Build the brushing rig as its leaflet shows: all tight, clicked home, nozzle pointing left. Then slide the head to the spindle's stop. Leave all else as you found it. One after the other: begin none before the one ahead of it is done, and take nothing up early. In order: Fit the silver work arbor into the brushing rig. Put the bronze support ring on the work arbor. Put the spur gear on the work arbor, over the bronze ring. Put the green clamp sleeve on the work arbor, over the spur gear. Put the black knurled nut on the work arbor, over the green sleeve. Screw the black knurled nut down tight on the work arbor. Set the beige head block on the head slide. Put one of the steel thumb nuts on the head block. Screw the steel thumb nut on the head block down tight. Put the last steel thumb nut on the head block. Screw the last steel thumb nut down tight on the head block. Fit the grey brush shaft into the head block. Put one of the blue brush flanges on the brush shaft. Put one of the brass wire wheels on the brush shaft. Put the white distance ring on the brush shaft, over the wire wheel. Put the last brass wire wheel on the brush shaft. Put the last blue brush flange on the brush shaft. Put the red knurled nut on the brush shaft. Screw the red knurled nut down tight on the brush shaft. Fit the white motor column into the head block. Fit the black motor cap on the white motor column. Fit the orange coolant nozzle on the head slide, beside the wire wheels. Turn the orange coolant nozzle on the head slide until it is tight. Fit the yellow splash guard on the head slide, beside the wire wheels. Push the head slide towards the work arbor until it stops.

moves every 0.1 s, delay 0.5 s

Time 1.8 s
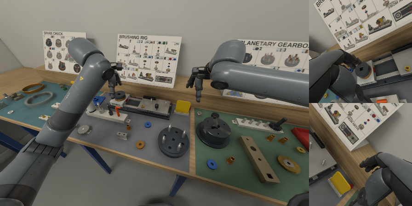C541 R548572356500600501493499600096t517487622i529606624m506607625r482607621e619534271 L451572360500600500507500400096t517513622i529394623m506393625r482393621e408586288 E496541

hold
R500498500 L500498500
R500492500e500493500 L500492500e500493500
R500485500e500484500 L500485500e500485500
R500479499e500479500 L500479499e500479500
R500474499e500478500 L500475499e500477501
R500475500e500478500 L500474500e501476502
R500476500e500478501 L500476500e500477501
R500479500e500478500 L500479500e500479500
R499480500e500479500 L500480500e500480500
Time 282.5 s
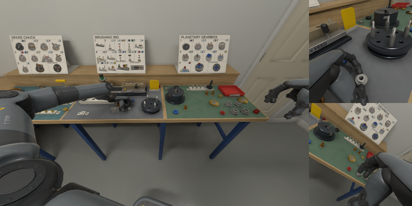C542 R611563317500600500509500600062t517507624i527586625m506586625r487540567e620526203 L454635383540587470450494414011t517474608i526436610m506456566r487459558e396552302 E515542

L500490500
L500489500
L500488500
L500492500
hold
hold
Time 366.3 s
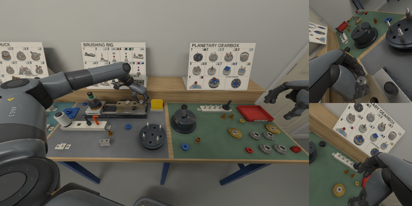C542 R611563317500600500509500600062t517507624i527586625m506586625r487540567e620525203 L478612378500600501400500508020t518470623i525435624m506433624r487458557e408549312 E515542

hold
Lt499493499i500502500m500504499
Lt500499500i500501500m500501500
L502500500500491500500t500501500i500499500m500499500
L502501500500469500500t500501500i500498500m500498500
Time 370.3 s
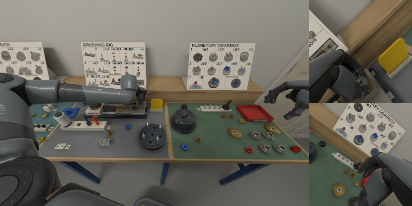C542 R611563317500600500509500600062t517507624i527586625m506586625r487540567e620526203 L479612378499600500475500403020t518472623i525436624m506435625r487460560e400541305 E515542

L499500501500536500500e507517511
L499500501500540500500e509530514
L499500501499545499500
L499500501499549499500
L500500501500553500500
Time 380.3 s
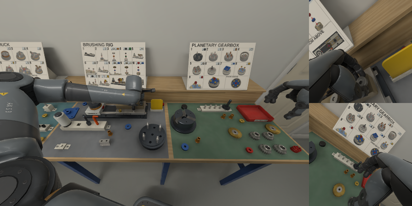C542 R611563317500600500509500600062t517507624i527586625m506586625r487540567e620526203 L479612378500600500497500400020t517472623i525436624m506435624r487459562e403542308 E515542

L499500501500535499500
L499500501500536500500r500499499e507516511
L499501501500540500500e509527514
L499500501500544499500
L499500501499549499500
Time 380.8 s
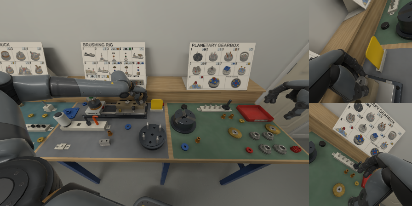C542 R611563317500600500509500600062t517507624i527586625m506586625r487540567e620526203 L478612378500600500426500432020t517472623i525436624m506435625r487459558e398537302 E515542

L500500501499554500500
L500500501500556500500
L500500501500555500500
L501500501499538500500e539506517
L501500500499516500500
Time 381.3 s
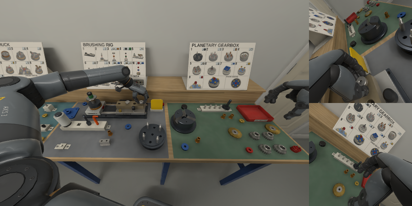C542 R611563317500600500509500600062t517507624i527586625m506586625r487540567e620526203 L478612378500600501400500499020t517472623i525436624m506435625r486458556e403545308 E515542

hold
hold
Lt499488497i500506499m500507497
hold
Lt500493498i500504499m500504498
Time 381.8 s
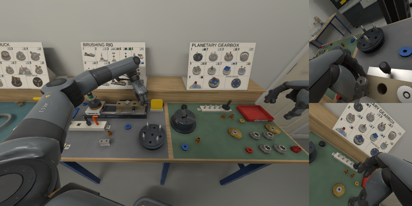C542 R611564317500600500509500600062t517507624i527586625m506586625r487540567e620526203 L477612378501600500433500574020t517472623i525436624m506435625r486458556e423554321 E515542

Lt500498500i500501500m500501500
L501500500500491500500t501500500i500499500m500499500
L501500500500469500500t500501500i500498500m500498500
L501500500500452500500t500501500i500497500m500497500e455490478
L500500499499445500500t500501499i500497499m500497500
L500500499499445499500t500505500i501493500m500493500r500501503
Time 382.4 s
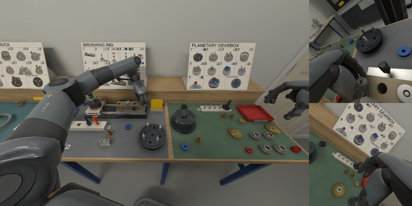C542 R611564317500600500509500600062t517507624i527586625m506586625r487540567e620526203 L478612378501600500433500575020t517473623i525437625m506435625r486458556e425553321 E515542

L500500499500450499500t500505500r500502506e468480474
L500500500501455499500t500503500m500496500r500502506e478475478
L500500501500459499500m500499500r500501506
L500500500500462499500r500500505
L500500500500464500500
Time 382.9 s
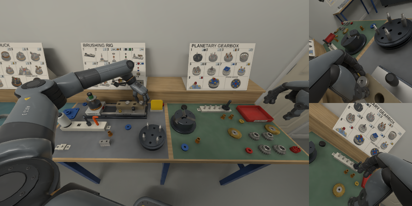C542 R611564317500600500509500600062t517507624i527586625m506586625r487540567e620526203 L478613378499600500406499534026t517475624i525434625m506433625r486458556e410551313 E515542

L501500500501464500500e496496495
L501500500501463499500
L501500500501462499500
L501500501500457500500
L500500501500449500500e517507518
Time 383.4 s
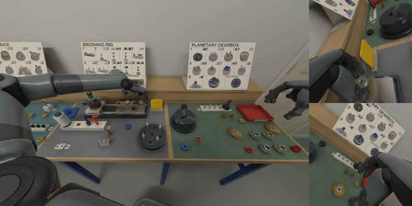C542 R611563317500600500509500600062t517507624i527586625m506586625r487540567e620526203 L478612378500600499413500451036t517479623i526427625m506427625r487460564e398540303 E515542

L500500501500445500500
L500500502500444500500
L500501501499444500500
L500500500499444501500i500501500m500501500e542510527
L500500500499443501500t500495501i499506500m500506500
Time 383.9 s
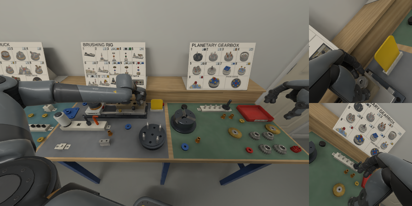C542 R611563317500600500509500600062t517507624i527586625m506586625r487540567e620526203 L478612378500600500473500404036t517479623i526427625m506427625r487460566e399542303 E515542

L500500500499444501500t500490501e545508520
Re499499500 L500501498498459501500t500496500i499506500m500506500e533501513
L500500499499482501500t500498500i500505500m500506500
L499499499499510501500t500496498i500502499m500502499e496490498
L500499499500536500500t501489497i500504498m500504498r500500498
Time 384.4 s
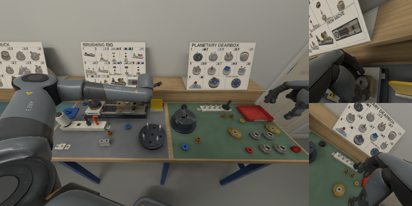C542 R611563317500600500509500600062t517507624i527586625m506586625r487540567e620526203 L478612379502600500560499420036t517479623i526427625m506427625r487460566e415547317 E515542

L500500499500551500500t501484496i500506498m500506497r500500497
L499500499500555501500t501485496
L499500499501556500500i500506499m500507498r500500497
L499500500501556500500t500485496r500500497
L498500500500557500500
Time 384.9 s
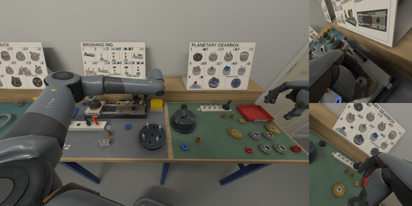C542 R611564317500600500509500600062t517507624i527586625m506586625r487540567e620525203 L478612379501600501597499474023t517474624i525435625m506434625r487460566e426547322 E515542

L498500500500557500500r500500497e472490474
L498500500500552499500
L498500501500545499500
L498500501500541500500m500507497r500499498
L498500501501538500500
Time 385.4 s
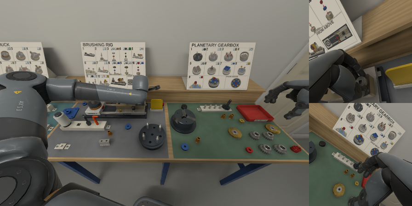C542 R611563317500600500509500600062t517507624i527586625m506586625r487540567e620525203 L479612378500600500526500404020t518472623i525436624m506434624r487459562e406543311 E515542

L498501502501535499500
L499500502500534499500r500499499
L499500502500536500500e508517512
L499500502500541500500e511528516
L499500502500545500500
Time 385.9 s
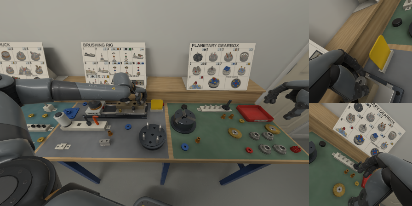C542 R611564317500600500509500600062t517507624i527586625m506586625r487540567e620525203 L479613378500600499446499416020t517471623i525436624m506434625r487459559e398539302 E515542

L500500502500550499500
L500500502500554500500
L500500502500556500500
L501500501500554500500e552510527
Re501503501 L502500501499536500500
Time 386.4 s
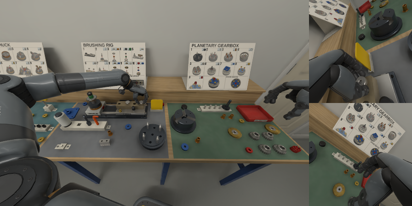C542 R611564317500600500509500600062t517507624i527586625m506586625r487540567e620525203 L478613378500600501405500468020t518471623i525436624m506434624r487458557e401544306 E515542

L502500500t499486496r500499499
L502500500500503500500
hold
L502500500
Lt499489497i500505499m500506498
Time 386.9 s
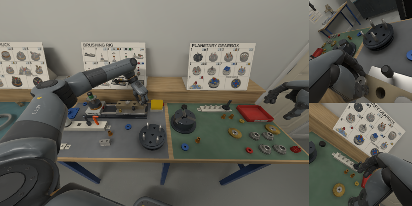C542 R611564317500600500509500600062t517507624i527586625m506586625r487540567e620525203 L477613378501600501425500566020t518471623i525436624m506434624r487458557e421554319 E515542

Lt500496499i500502499m500502499
L502500500500497499500t500501500i500499500m500499500
L502500500500478499500t500501500m500499500
L502500500499457500500t500501500i500498500m500498500e459492482
L501500499499446500500t500501500i500498500m500497500
L500500499500445499500t500504500i501494500m500495500r500501501
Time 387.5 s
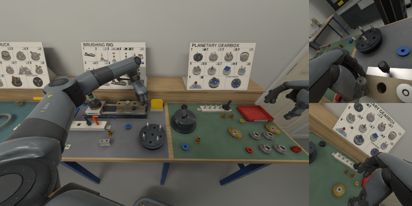C542 R611563317500600500509500600062t517507624i527586625m506586625r487540567e620526203 L477613378500600501434500575020t517471623i525436624m506434624r486457556e425554321 E515542

L500500499500449498500t500506500i501493500r500501505e464480472
L501500499500453499500i500495500m500497500r500501505
L501499500500457499500t500502500r500501505
L501500500500461499500r500501505e488485486
L501500501500464499500r500501505
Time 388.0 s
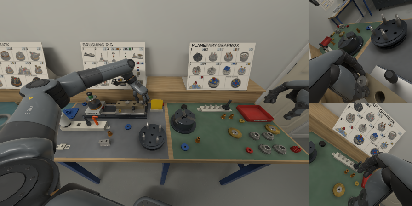C542 R611564317500600500509500600062t517507624i527586625m506586625r487540567e620526203 L478613378499600500405499531026t517475624i525433624m506432624r486457556e411551314 E515542

L501500500500464499500r500501504e495492493
L500500500501463500500
L501499501501462500500
L501500501500459500500
L500500501500452499500
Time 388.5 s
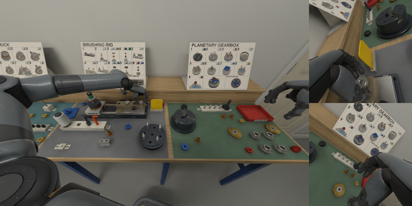C542 R611563317500600500509500600062t517507624i527586625m506586625r487540567e620526203 L478613378500600500414499450036t517480624i526427625m506427624r487459563e398541303 E515542

L500500502501447500500
L500500501500444500500e530510527
L500499501500443500500
L500500501499443501500e541508528
L500501500499444501500t500496500i500503500m500503500
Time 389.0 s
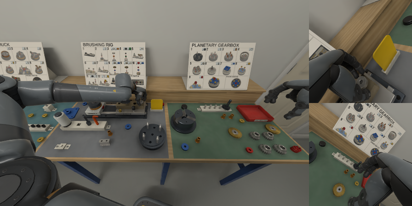C542 R611563317500600500509500600062t517507624i527586625m506586625r487540567e620526203 L478612378500600499466499406036t517480624i526427625m506427624r487460567e398541303 E515542

L500500500499444501500t500495500i499509500m500509500e546509522
L500500499498451501500t499495500i499510500m500504500e541501516
L500500499498472501500t499495500i500505500m500505500
L500500499499498501500t500496500i500503500m500500501
L500499499500526501500t501500500i500501500m500501500e484493494
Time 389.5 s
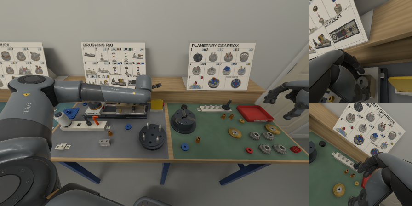C542 R611564317500600500509500600062t517507624i527586625m506586625r487540567e620526203 L478612379502600501562499422036t517480624i526427625m506427624r487460567e413547316 E515542

L499500499500546500500t501496499i500504499m500502499r500500499
L499500499500554500500t500491497i500506498m500505497r500500497
L500500499500557500500t500484495i499508497m500507497
L500500499500557500500r500500497
L499500499501557500500r500500497
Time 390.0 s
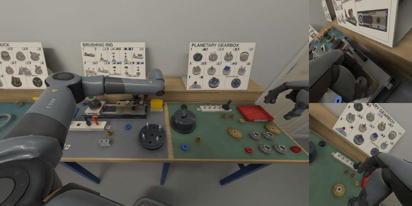C542 R611564317500600500509500600062t517507624i527586625m506586625r487540567e620526203 L478613379501600500596499473023t517474624i525435625m506433625r487460567e427549322 E515542

L498500499501556500500r500500497e468489472
L498500499500555500500r500500497
L498500500500548499500i499507498r500500497
L498500500500542499500
L498500501500538500500r500499498
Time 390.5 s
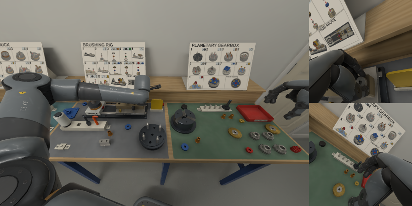C542 R611563317500600500509500600062t517507624i527586625m506586625r487540567e620526203 L479613378500600499534499406020t518472623i525437624m506435624r487460564e408544312 E515542

L498500501500536500500
L498500502500535499500
L499500502500535499500t499487496r500499499e507510509
L499500502501539500500e508524512
L499500502500543500500
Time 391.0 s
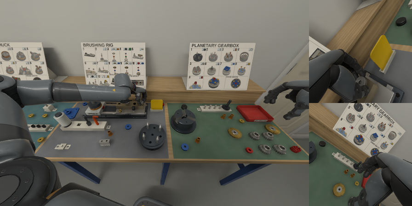C542 R611564317500600500509500600062t517507624i527586625m506586625r487540567e620526203 L479613378500600500445500417020t518472623i525437624m506434624r487460559e397540302 E515542

L499500502500548500500
L499500502500552499500
L500500502500555499500
L500500502500557500500
L501500501500545500500
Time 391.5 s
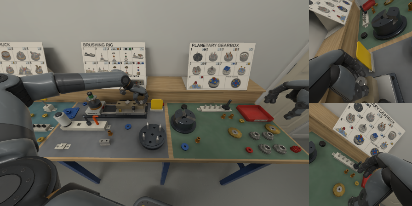C542 R611563317500600500509500600062t517507624i527586625m506586625r487540567e620526203 L478613378500600501405500469020t518472623i525437624m506435624r487458557e400543306 E515542

L502500501499522500500
hold
hold
hold
Lt499493498i500504499m500503499
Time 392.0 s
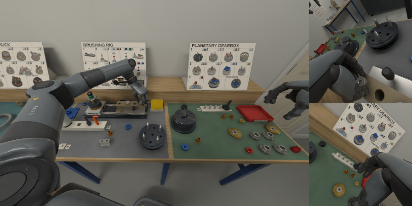C542 R611564317500600500509500600062t517507624i527586625m506586625r487540567e620526203 L478613378501600501414500552020t517472623i525437624m506434624r487458557e419554319 E515542

L502500501500496500500t501500500i500500501m500501500e496496498
L502500501500476500500t500501500i500499500m500499500e476493490
L502500500500456500500t500501500i500498500m500498500
L501500500500446500500t499501500i500498499m500497500
L500499499500445499500t500502500i500498500m500496500e456482471
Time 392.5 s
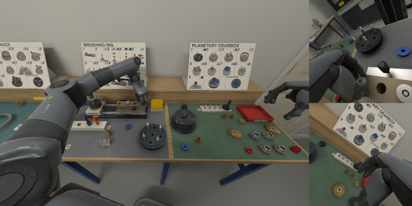C542 R611564317500600500509500600062t517507624i527586625m506586625r487540567e620526203 L478613378501600500433501575020t517472623i525437624m506434624r487458557e425555321 E515542

L500499499500448498500t500505500i501493500m500495500r500501503
L501499500500453499500t500504500i501493500r500502506e475478477
L501499500500458499500i500495500r500502506
L501499500500461499500r500501506
L501500500500463499500r500500504
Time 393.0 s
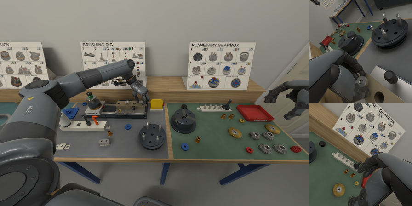C542 R611563317500600500509500600062t517507624i527586625m506586625r487540567e620526203 L478613378499600500405499530025t517475623i525434624m506432624r487458557e411551314 E515542

L501500500501463499500e496493494
L501500500501462500500
L501499501501462500500
L501500501500458500500
L501500502500451499500
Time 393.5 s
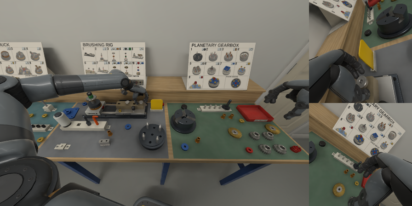C542 R611563317500600500509500600062t517507624i527586625m506586625r487540567e620526203 L478613378500600499414499448035t517479623i526427624m506428624r487460564e398542303 E515542

L500500502500446500500
L500499501500444500500e531510527
L500499501500444501500
L500500501500444501500
L500501500499443501500t500496500i500504500m500504500e544511525
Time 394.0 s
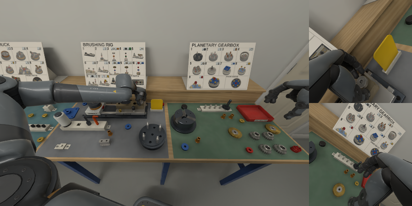C542 R611563317500600500509500600062t517507624i527586625m506586625r487540567e620526203 L478612378500600499470499405036t517479623i526427624m506428624r487460566e398542303 E515542

L500500499498443501500t500491500i499510500m500509500e544507522
L500499499499454501500t500498500i500501500m500500501
L501500499499477501500t500502500i500501500m500500501e519501507
L500500499499504501500i500504500m500500501
L499499499500531500500t500498500i500503500m500503499
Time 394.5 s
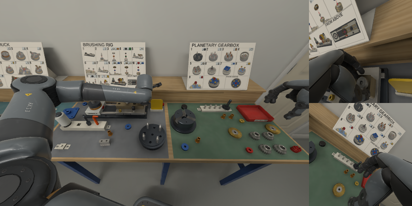C542 R611563317500600500509500600062t517507624i527586625m506586625r487540567e620526203 L478612379502600501565499424036t517479623i526427624m506428624r487460566e414548316 E515542

L499500499500549500500t500499500i500501500m500502499
L500500499500556500500t500496501i500502500m500505500e460489480
L500500499500557500500t500499500
L500500499500556500500t500497500m500501500e461488473
L500501499501557500500t501492498i500503499m500501498r500500498
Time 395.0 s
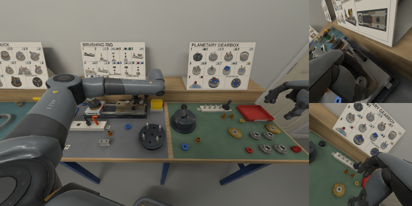C542 R611564317500600500509500600062t517507624i527586625m506586625r487540567e620526203 L478612378501600501596500471029t517477623i525432625m506431625r487460566e426550322 E515542

L500500499501557500500t501489497i500505498m500503497r500500497
L499500499500553499500
L499500500500547499500t500489498i499507499m500506499r500500497e487488485
L499499500500541499500t499490498m500506499r500500497
L499499500500538499500
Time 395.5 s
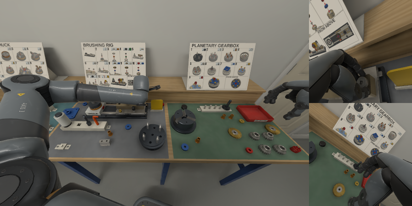C542 R611564317500600500509500600062t517507624i527586625m506586625r487540567e620526203 L478613379500600500540500408023t517475624i525435625m506436625r487460566e407545311 E515542

L499500500500536500500r500500497
L499500500500534500500
L499500500500535500500e508512511
L500500501500540500500r500499498e510526514
L500500500500544499500
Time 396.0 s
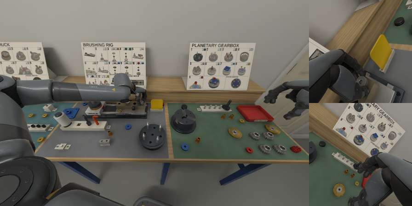C542 R611563317500600500509500600062t517507624i527586625m506586625r487540567e620526203 L478613378500600500442500418021t518473623i525436625m506435624r487460562e398540302 E515542

L499500500500549499500
L499500501500553500500r500499499
L500500501499555500500
L500500501499556500500e555511529
L500500500500541500500
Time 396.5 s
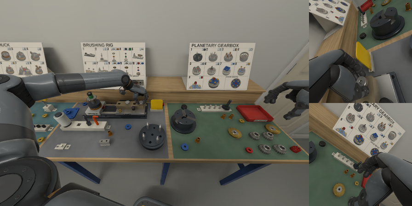C542 R611564317500600500509500600062t517507624i527586625m506586625r487540567e620526203 L478613378499600501406500465021t517473623i525436625m506435624r487460559e401544306 E515542

L501500500500518500500
hold
hold
Lt500492498i500505498m500504498r500499499
L501500500500496500500t500497499i500502499m500502499r500499500
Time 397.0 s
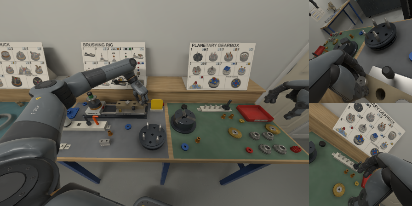C542 R611563317500600500509500600062t517507624i527586625m506586625r487540567e620526203 L478613378501600500423500563021t517473623i525436625m506435625r487458557e420554319 E515542

L501500500500476500500t500501500i500499500m500499500r500501500e477495491
L500500500500455500500r500501501
Re500501500 L500500500499446500500t500501500i500498500m500498500e452487474
L500499500499445499500t500502500i500498500m500497500
L500499500500449499500t500504500i500496500m500496500
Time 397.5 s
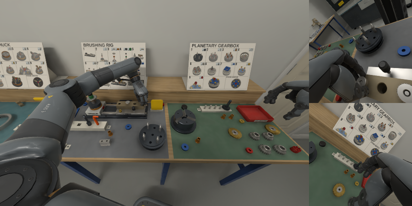C542 R611564317500600500509500600062t517507624i527586625m506586625r487540567e620526203 L478613378501600500433500575021t517473623i525437625m506436624r486458557e425554321 E515542

L501500500500453499500t500505500i501491500m500494500r500501504e476476478
L501500500500458499500t500503500i501493499m500495500r500501505
L500499500501461499500i500496499r500501505
L500500500501464499500r500501505
L501500500500464499500i500501500r500500504e493502493
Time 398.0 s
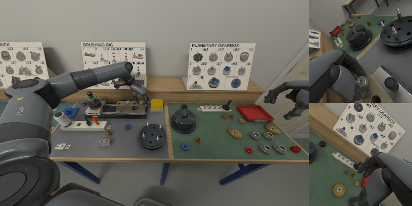C542 R611563317500600500509500600062t517507624i527586625m506586625r487540567e620526203 L478613378499600500400499510026t517476623i525434625m506433624r487458557e407549311 E515542

L501500500500462500500r500500503e493517496
L501499501501460500500
L501500501501455500500r500500501e505520508
L501499501501449500500
L500500501500445500500
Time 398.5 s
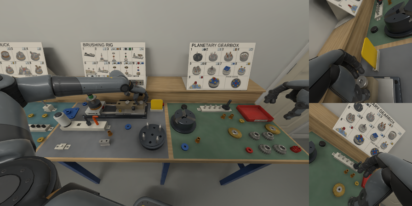C542 R611564317500600500509500600062t517507624i527586625m506586625r487540567e620526203 L478613378500600500418500443036t517480623i526426624m506427624r487459562e398540302 E515542

L500500502500443500500e533514529
L500500502500443501500t500495500i500504500m500505500
L500499501499444501500t500490500i499510500
L500499499499457501500t500495500m500505500
L500499499499479502500t500501500i500504500m500505500
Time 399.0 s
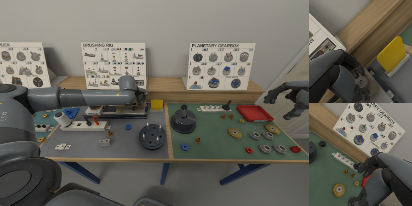C542 R611564317500600500509500600062t517507624i527586625m506586625r487540567e620526203 L478613378501600500490500401036t516480623i526427624m506427624r487460566e399549305 E515542

L499500500500507502500i500499500m500505500
L499500500500534501500t501496499i500501499m500501499e474489486
L500500499500550500500t501491498i500503499m500501498r500500497
L500500498500555500500m500501499
L499500499500556500500t500491499i500503500r500500497
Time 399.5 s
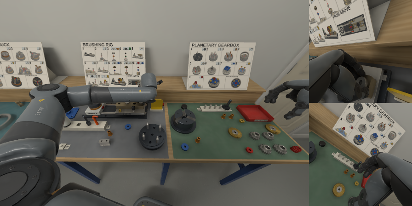C542 R611563317500600500509500600062t517507624i527586625m506586625r487540567e620526203 L478613378502600501576499436024t516474624i525435624m506432624r487460567e417556317 E515542

L499500499500557500500t500492498i500504499m500503499r500500497e470482473
L499500500501553500500t500491498i500505499m500504499r500500497
L498500500501547499500t499490498r500500497e487483485
L498500500500542499500r500500497
L498501501500540500500
